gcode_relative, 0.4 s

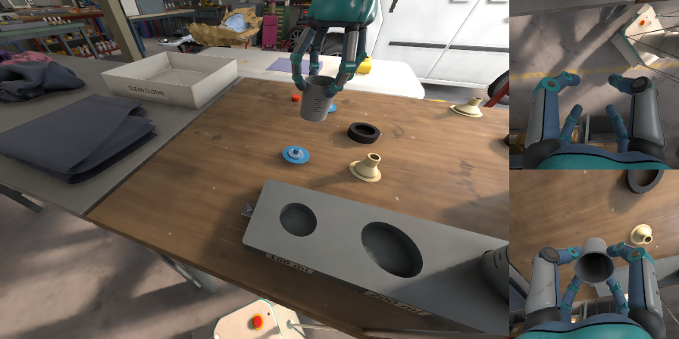R 398 -246 145, 0 1 -100, -98 19 0, 50, tips 0 -31 122, 32 0 122, 0 33 123, -32 0 123. L 350 380 218, 0 0 -100, 0 -100 0, 58, tips 0 35 123, 35 0 123, 0 -36 123, -36 0 123. Base. Head -21 46. Camera 151 -29 251, 65 -25 -72, -36 -93 0

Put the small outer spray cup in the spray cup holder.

T1 G91 G1 X-2.2 Y72.8 Z9.7 A0.1 B-0.2 C6.6 S35.7
T2 G91 G1 X0.0 Y0.0 Z0.0 A0.0 B0.0 C0.0 S58.0
